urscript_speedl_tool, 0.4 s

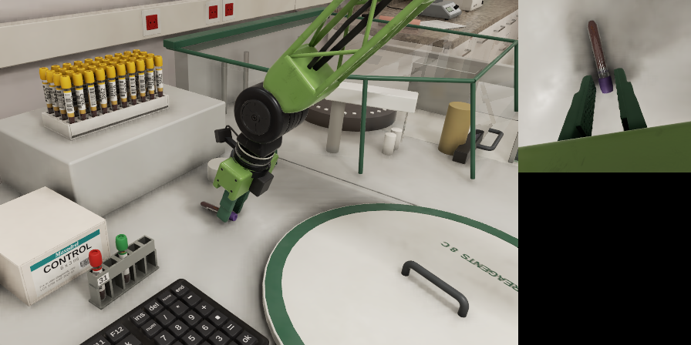R -37 471 708, -28 94 20, 57 0 82, 26. Camera 479, 2 47 88, 100 -4 0

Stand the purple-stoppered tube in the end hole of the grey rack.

speedl(in_tool([-0.004, 0.000, 0.009, 0.00, 0.00, 0.00]), a=5)
rq_move(192)
